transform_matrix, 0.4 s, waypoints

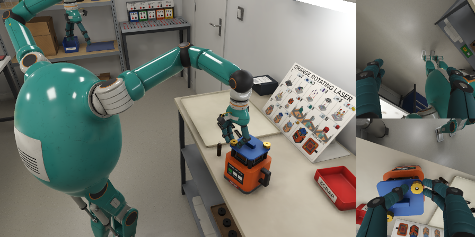R 219 -599 182, 0 0 -100, 35 94 0, 28, tips 0 -23 146, 12 22 146, -12 22 147. L 300 300 391, 0 0 -100, 0 -100 0, 126, tips 0 75 145, 12 -74 147, -12 -74 147. Base. Camera -486 -869 772, 67 49 -55, 57 -82 -3
right matrix: -0.937 0.349 -0.005 0.219 0.349 0.937 0.001 -0.599 0.005 -0.001 -1.000 0.182; gripper: 0.028; thumb: 0.000 -0.023 0.146; index: 0.012 0.022 0.146; middle: -0.012 0.022 0.147
left matrix: 1.000 0.000 -0.001 0.300 0.000 -1.000 -0.001 0.300 -0.001 0.001 -1.000 0.391; gripper: 0.126; thumb: 0.000 0.075 0.145; index: 0.012 -0.074 0.147; middle: -0.012 -0.074 0.147
base: 0.000 0.000 0.000

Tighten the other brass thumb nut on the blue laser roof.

right matrix: -0.872 -0.489 -0.004 0.221 -0.489 0.872 -0.003 -0.598 0.005 -0.001 -1.000 0.182
